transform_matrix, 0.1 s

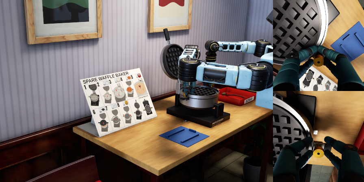R 516 -131 175, 0 0 -100, 13 -99 0, 25, tips 18 -20 131, 19 21 131, -19 21 131, -19 -21 131. L 488 110 176, 0 0 -100, -69 73 0, 0, tips 19 4 130, 19 -9 130, -19 -19 131, -19 20 131. Base. Camera -490 1503 664, 68 -68 -28, -71 -71 1
right matrix: 0.992 0.127 0.000 0.516 0.127 -0.992 0.003 -0.131 0.000 -0.003 -1.000 0.175; gripper: 0.025; thumb: 0.018 -0.020 0.131; index: 0.019 0.021 0.131; middle: -0.019 0.021 0.131; ring: -0.019 -0.021 0.131
left matrix: -0.727 -0.687 0.001 0.488 -0.687 0.727 -0.004 0.110 0.002 -0.004 -1.000 0.176; gripper: 0.000; thumb: 0.019 0.004 0.130; index: 0.019 -0.009 0.130; middle: -0.019 -0.019 0.131; ring: -0.019 0.020 0.131
base: 0.000 0.000 0.000

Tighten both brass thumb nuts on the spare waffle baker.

right matrix: 0.996 0.089 -0.001 0.516 0.089 -0.996 0.003 -0.132 -0.001 -0.003 -1.000 0.175; gripper: 0.016; thumb: 0.018 -0.015 0.131; index: 0.019 0.016 0.131; middle: -0.019 0.019 0.131; ring: -0.019 -0.019 0.131
left matrix: -0.728 -0.686 0.001 0.488 -0.686 0.728 -0.004 0.110 0.002 -0.004 -1.000 0.176; thumb: 0.019 0.001 0.129; index: 0.019 -0.005 0.129; middle: -0.019 -0.015 0.130; ring: -0.019 0.015 0.129
